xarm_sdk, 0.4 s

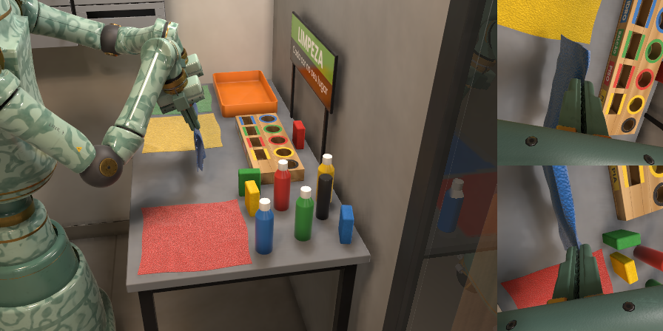R 502 -77 194, 33 9 -94, 94 -14 32, 2. L 530 88 194, 33 15 -93, 94 -12 31, 2. Base. Camera 321 -1202 763, 24 82 -52, 96 -28 0
right.set_servo_cartesian([501.8, -76.6, 194.4, 161.4, -7.3, 83.8])
right.set_gripper_position(16)
left.set_servo_cartesian([530.3, 88.3, 194.1, 161.7, -10.5, 86.0])
left.set_gripper_position(16)
base.move(0.0, 0.0, 0.0)

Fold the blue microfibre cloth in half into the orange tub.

right.set_servo_cartesian([540.1, -44.3, 195.4, 154.8, -8.5, 81.9])
right.set_gripper_position(14)
left.set_servo_cartesian([581.5, 117.0, 193.4, 155.0, -12.5, 84.5])
left.set_gripper_position(0)
